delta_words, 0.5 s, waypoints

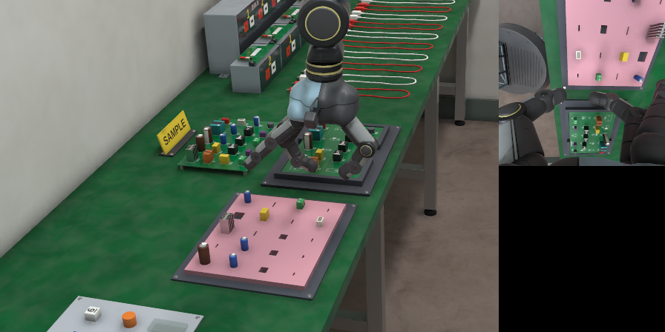R 71 664 1273, -5 100 2, -93 -5 36, 37, tips 0 -38 162, 30 125 156, 0 22 160, -30 124 157. Camera 736, -4 45 89, 100 9 0

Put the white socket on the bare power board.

R left 14 down 32 near 54 tipaway 0 close 17t500513496i500500500m500496500r500499500
